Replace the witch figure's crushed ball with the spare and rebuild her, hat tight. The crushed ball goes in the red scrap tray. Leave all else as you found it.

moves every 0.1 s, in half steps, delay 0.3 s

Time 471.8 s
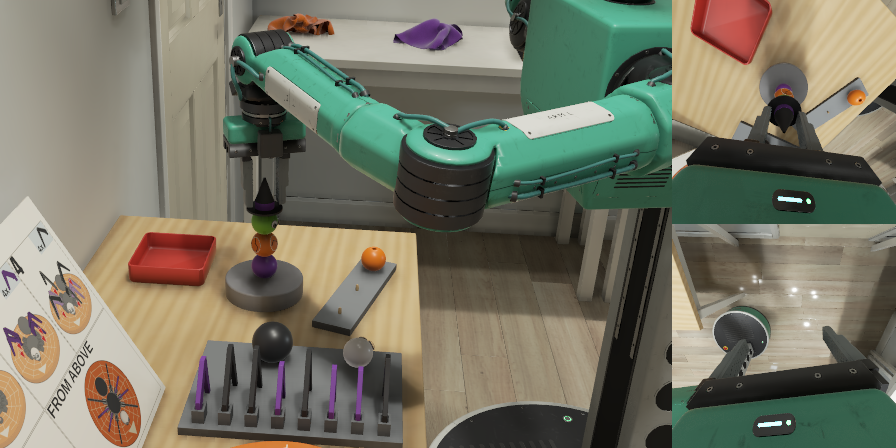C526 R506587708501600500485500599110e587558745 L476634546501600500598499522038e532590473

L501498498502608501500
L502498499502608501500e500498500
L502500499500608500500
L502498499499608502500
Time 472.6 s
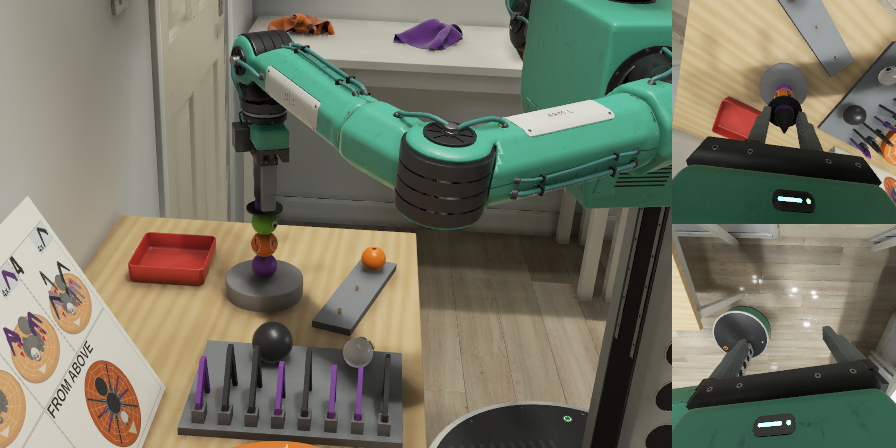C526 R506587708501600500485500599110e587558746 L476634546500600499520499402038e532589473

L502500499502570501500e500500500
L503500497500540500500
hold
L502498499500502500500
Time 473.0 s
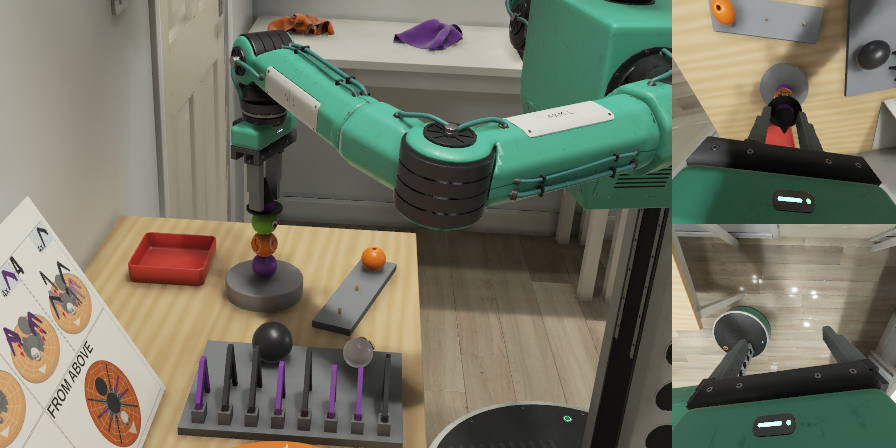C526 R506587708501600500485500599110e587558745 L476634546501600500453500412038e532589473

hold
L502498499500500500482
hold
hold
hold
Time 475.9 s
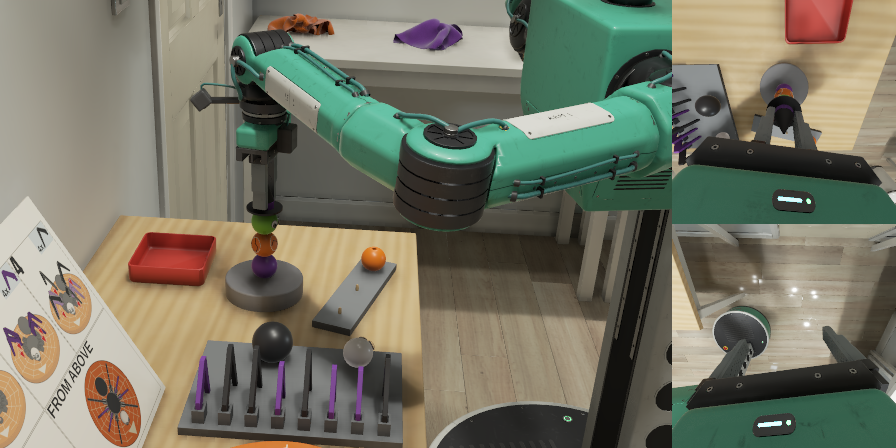C526 R506587708501600500485500599110e587558745 L476634546501600499514501599027e532590473

L502504499500390500500e500500500
L502502499500392500500
L502502499500392500500
L502502499500392500500
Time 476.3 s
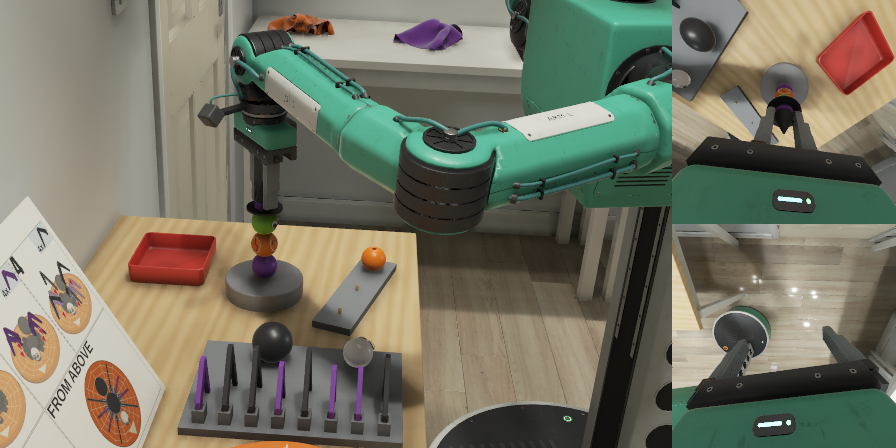C526 R506587708501600501485500599110e587558745 L476634546501600500448501585027e532591473

L502500499500394500500e500500500
L502500499500408500500
L502498499500430500511
L502498499500460500500
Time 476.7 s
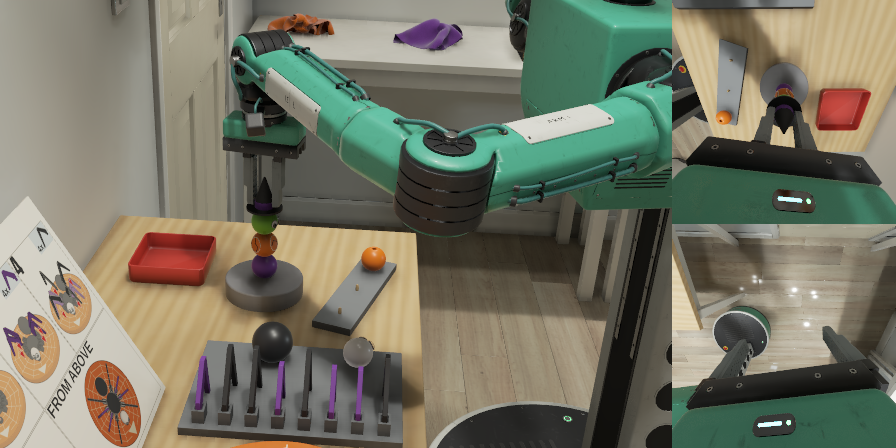C526 R506587708501600500485500599110e587558745 L476634546500600500401500513027e532591473

hold
hold
L502498499500506500500
L502498499500526500500
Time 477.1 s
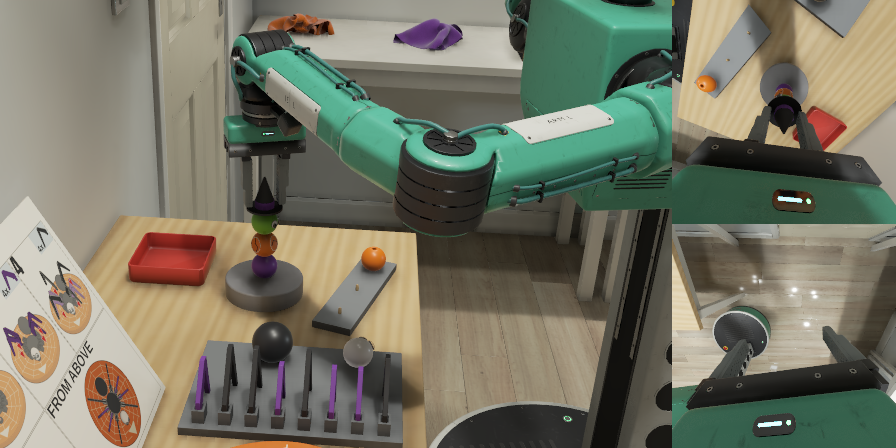C526 R506587708501600500485500599110e587558745 L476634546500600500404500471038e532591473

L502498499500552500500
L502496499500580500500
L502496499500600500500e500492500
L502498499500606500500
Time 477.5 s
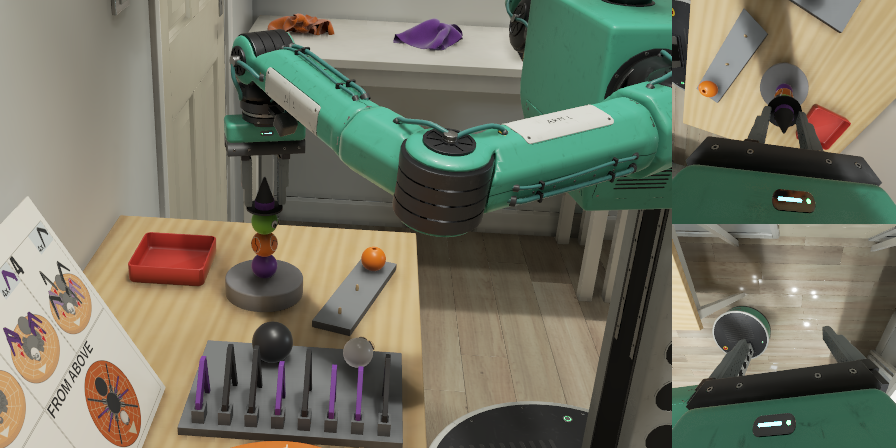C526 R506587708501600500485500599110e587558745 L476634546501600500401501483038e532591473

L501498498500608500500
L502500499502608501500
L502498499502608501500e500498500
L503498497500608500500
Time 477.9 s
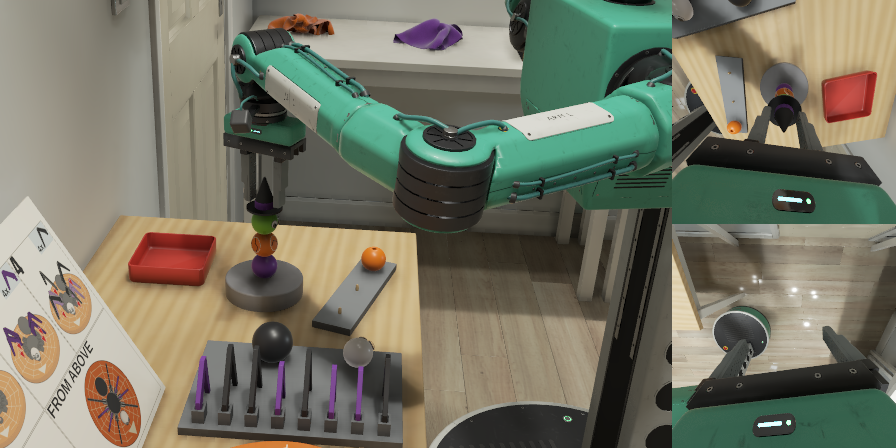C526 R506587708501600500485500599110e587558745 L477634546501600499414501552038e532590473

L502498499500608500500
L502500499500608500500
L501498498500606500500e500494500
L502498499500608500500
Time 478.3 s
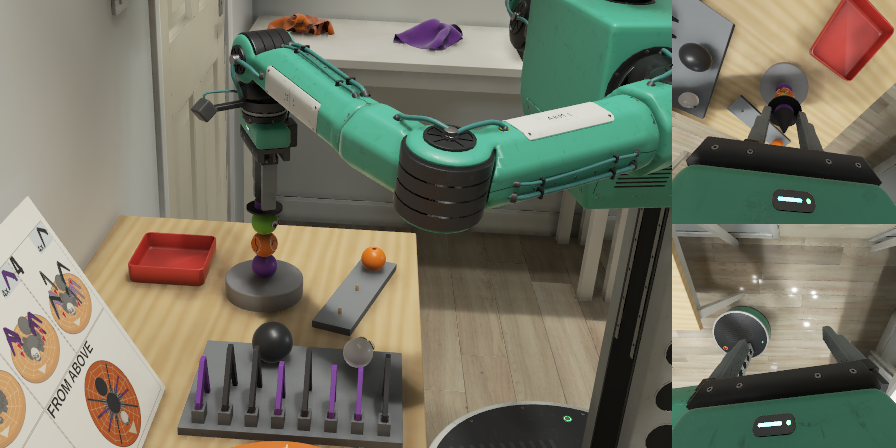C526 R506587708501600500485500599110e587558745 L476634546501600500477500597038e532590473

L502498499500608500500
L502498499500608500500
L501498498500608500500e500494500
L502498499502608501500
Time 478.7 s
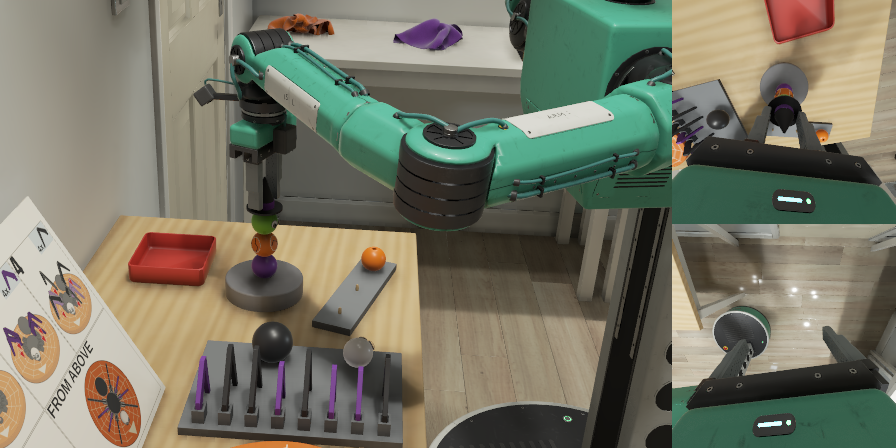C526 R506587708501600500485500599110e587558745 L476634546501600499553500585038e532590473

L502498499502606501500
L502500499500608500500
L502498499499608502500e496496505
L502498499499608502500
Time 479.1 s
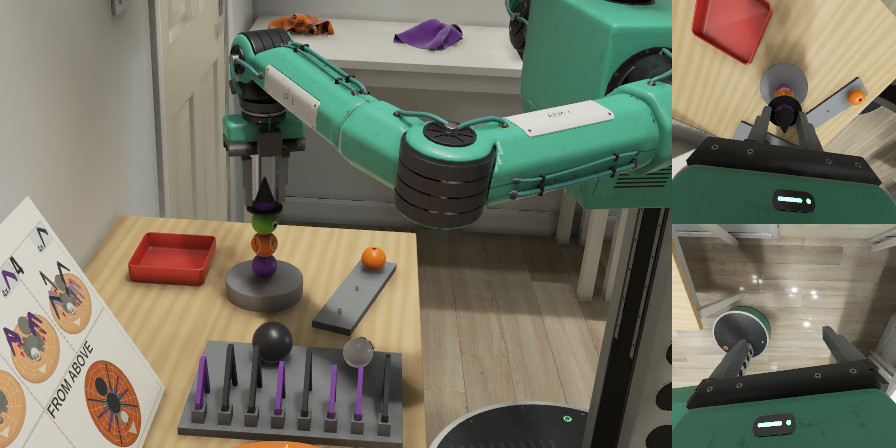C526 R506587708501600500485500599110e587558745 L476634546501600500595499531038e532589473

L502498499502608501500
L502500499500608500500
L501498498500608500500e500498500
L502498499500608500500
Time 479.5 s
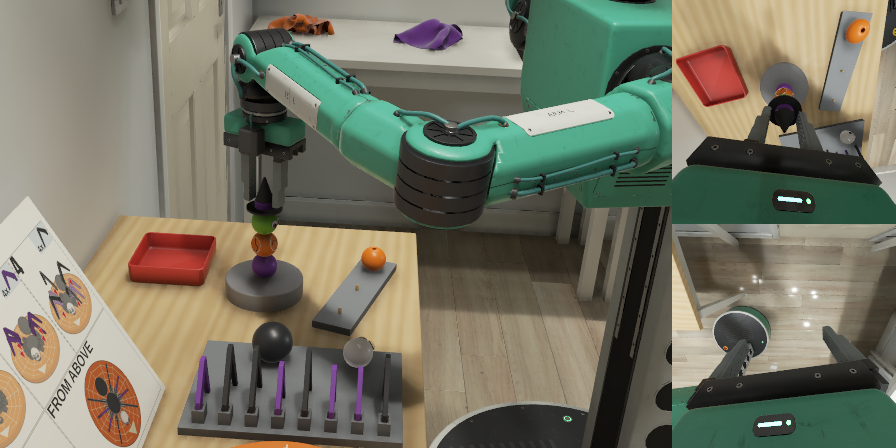C526 R506587708501600500485500599110e587558746 L476634546500600499584500446038e532589473

L502498499500608500500
L502500499502608501500e500500500
L502500499502604501500
L502498499500590500500
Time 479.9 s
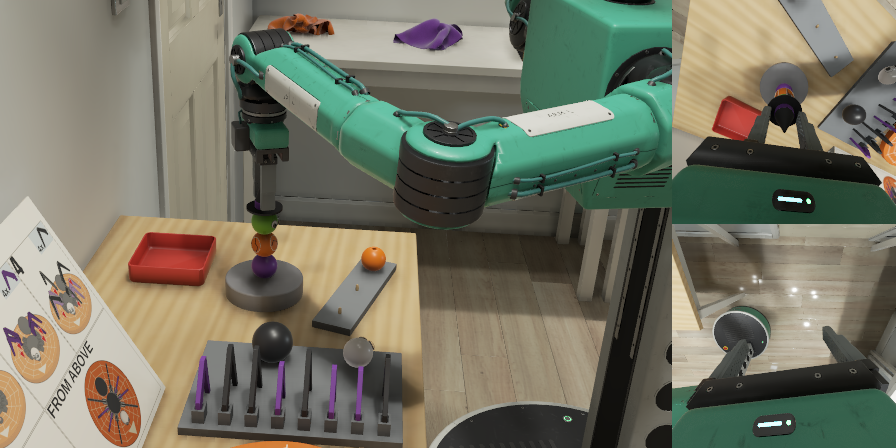C526 R506587708501600500485500599110e587558745 L476634546500600499521499402038e532589473

L502500499500570500500
L502498499500540500500
hold
L502498499
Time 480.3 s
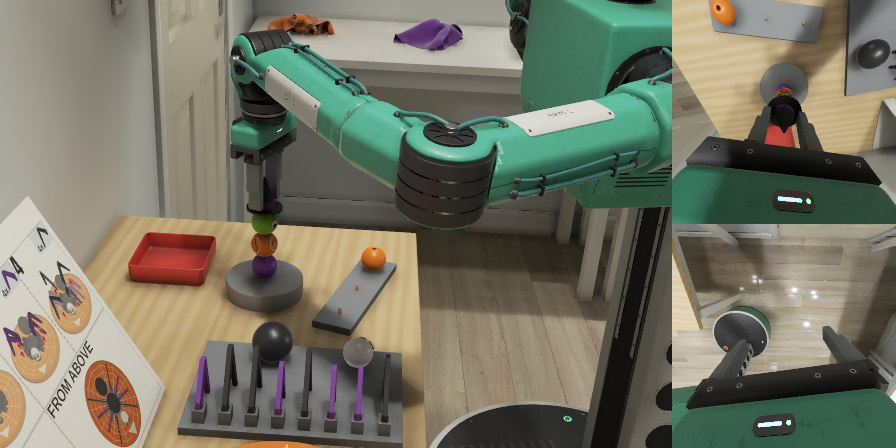C526 R506587708501600500485500599110e587558745 L476634546501600500452500412038e532589473

hold
L502498499502500501482
hold
hold
hold
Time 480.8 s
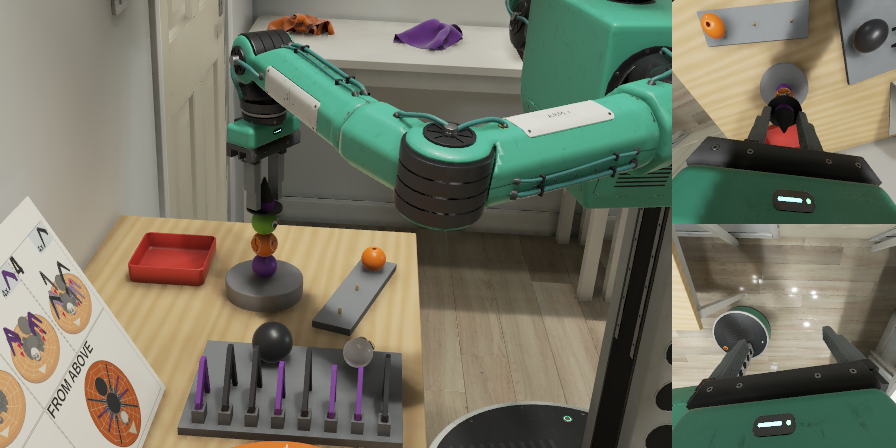C526 R506587708501600500485500599110e587558745 L476634546501600500443500418038e532589473

L502498499500494500500
L502500499500472500492e500496500
L502502499500448500500
L502502499500422500500
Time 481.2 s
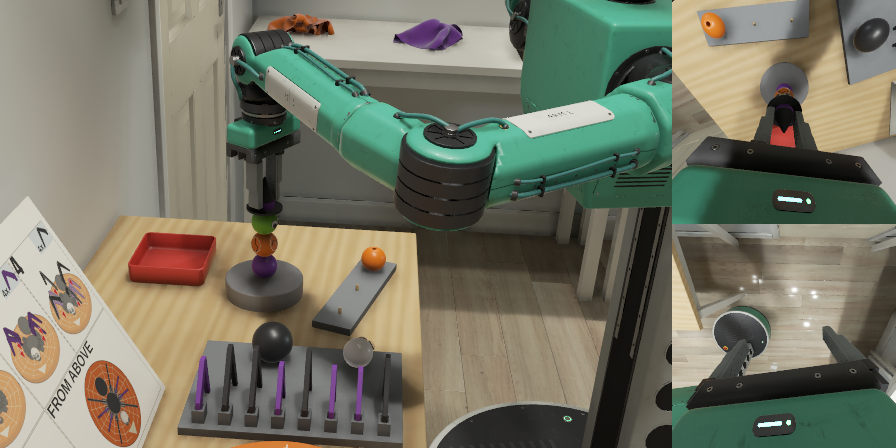C526 R506587708501600500485500599110e587558745 L476634546500600500442500418028e532590472

L502504499500402500500
L502504499500392500500e496504505
L502504499498392499500
L502504499500392500500
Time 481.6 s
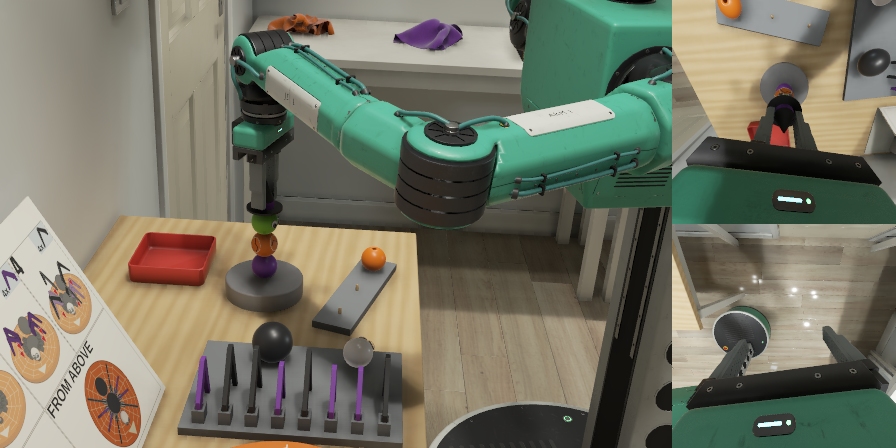C526 R506587708501600500485500599110e587558745 L476634546500600500466500406028e532589472

L502504499500392500500e496500505
L502504499500392500500
L502504499500392500500
L502504499500392500500
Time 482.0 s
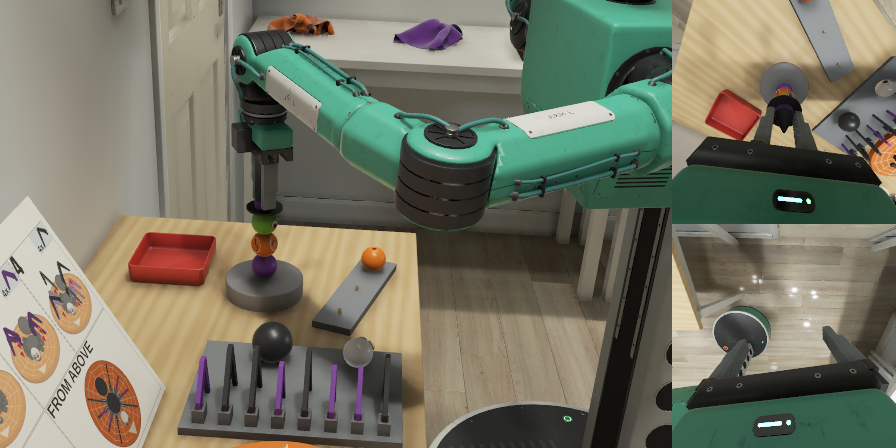C526 R506587708501600500485500599110e587558745 L476634546500600500541500409028e532590472

L502504501500392500500e496502505
L502504501500392500500
L502504501500392500500
L502504501501392498500e496502505
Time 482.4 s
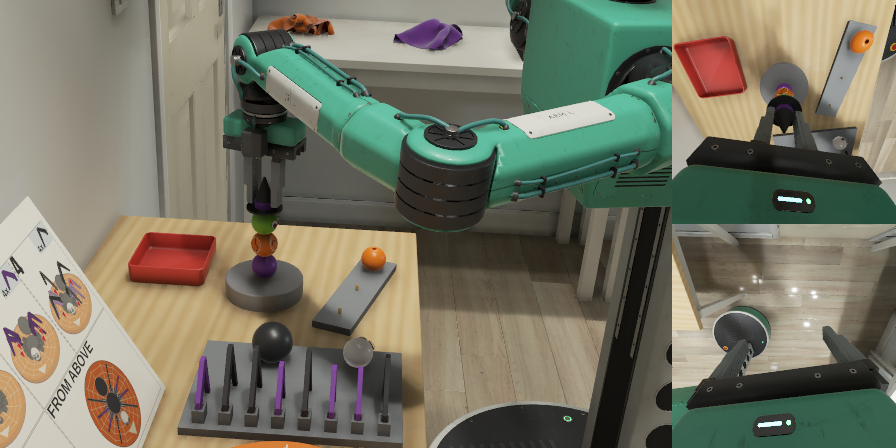C526 R506587708501600500485500599110e587558746 L476634546500600499594500466028e532590473

L502504501500392500500
L502504501500392500500
L500502500502392501500
L500502500502390501500e500502500
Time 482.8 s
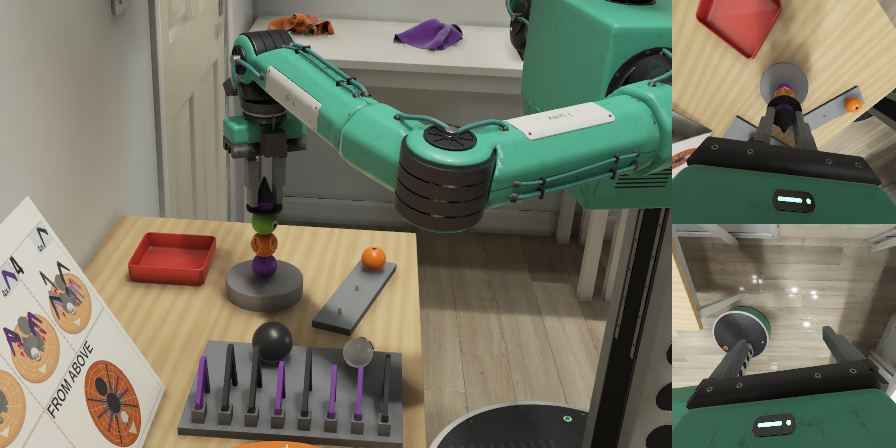C526 R506587708501600500485500599110e587558745 L477634546500600499591500542028e532590473

L501504498500390500500
L501504498500392500500
L501502498500392500500
L501502498500392500500
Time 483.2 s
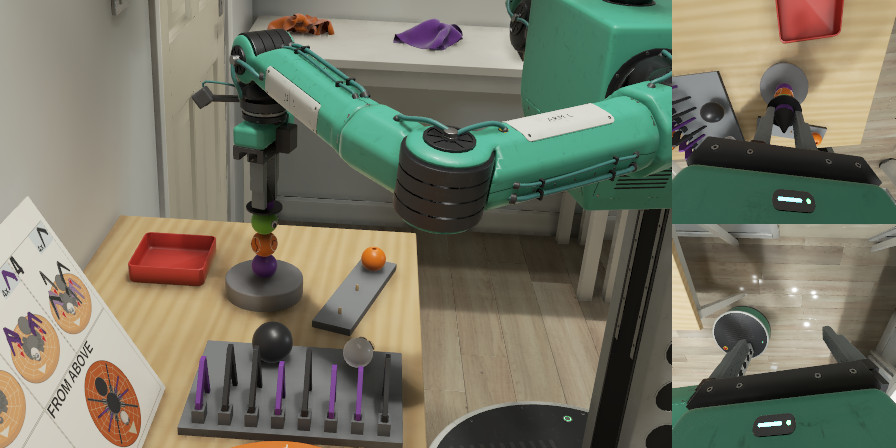C526 R506587708501600500485500599110e587558745 L477634546501600499524500597028e532590473

L501502498500392500500e499502502
L501502498499392502500
L501502498499390502500
L501502498500392500500e500504500
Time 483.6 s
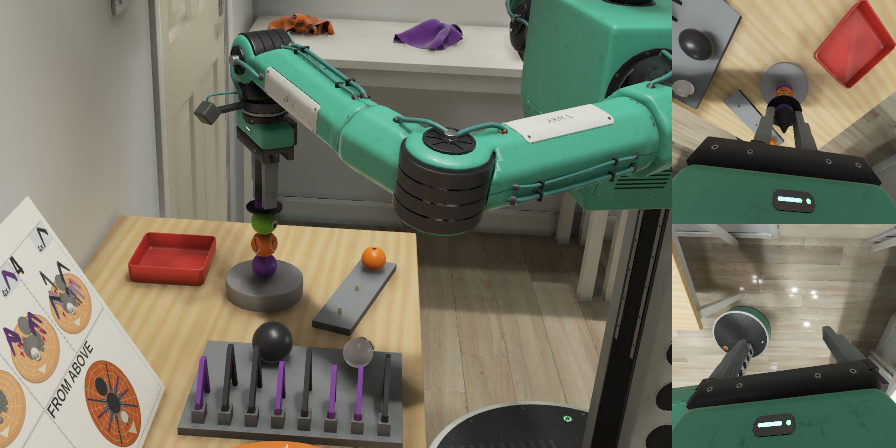C526 R506587708501600500485500599110e587558745 L477634546501600500456501590028e532591473

L501500498500396500500
L501500498500410500500
L501498498500430500510
L503498497500460500500
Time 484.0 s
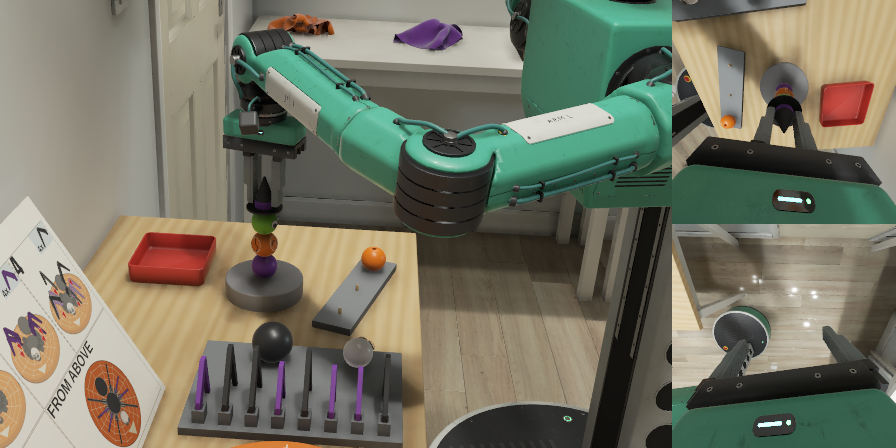C526 R506587708501600500485500599110e587558745 L476634546501600500403501522028e532591473

hold
L502498499500498500500
L502498499500504500500
L502498499499526502500
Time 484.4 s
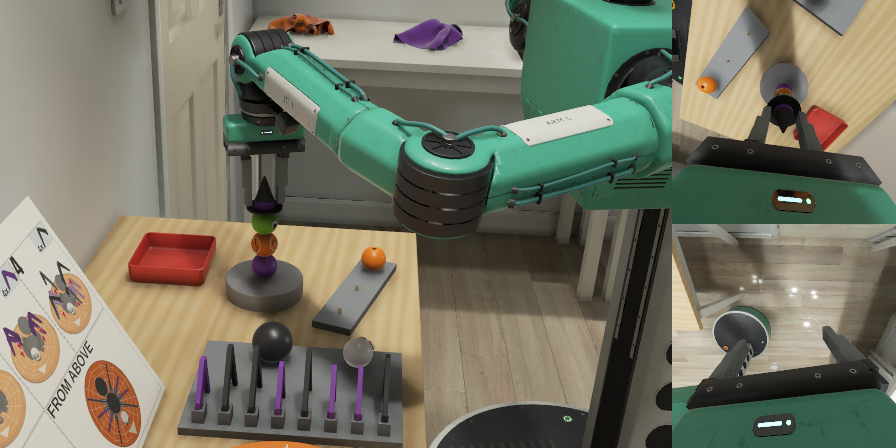C526 R506587708501600500485500599110e587558745 L476634546501600500404501473038e532592473

L502498499499554502500e500496500
L502498499500580500500
L502498499500598500500
L502498499502606501500e500498500
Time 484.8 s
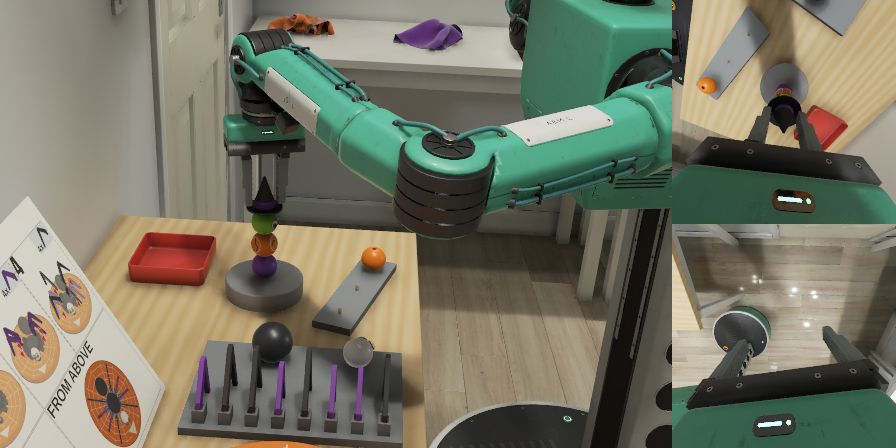C526 R506587708501600500485500599110e587558745 L476634546500600500402500478038e532592473

L502498499500608500500
L502498499500608500500
L502500499500608500500e496498505
L501498498500608500500
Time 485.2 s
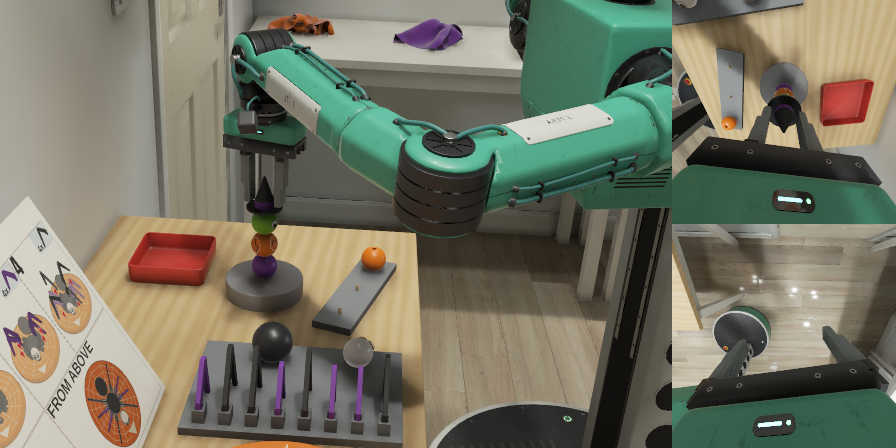C526 R506587708501600500485500599110e587558745 L476634546500600500406500534038e532591473

L502498499500608500500
L502498499500608500500e500496500
L503498497500608500500
L503498497500608500500
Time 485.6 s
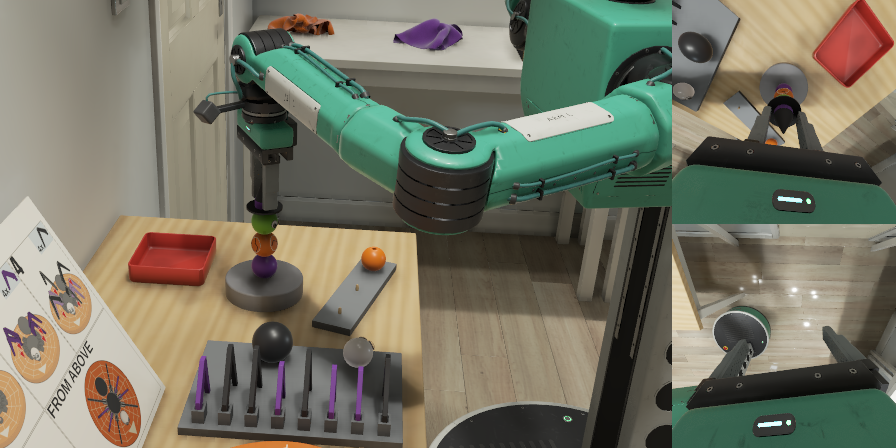C526 R506587708501600500485500599110e587558746 L476634546500600500458500591038e532591473

L502500499500608500500
L502498499500606500500e496498505
L502498499500608500500
L502498499500608500500e500496500
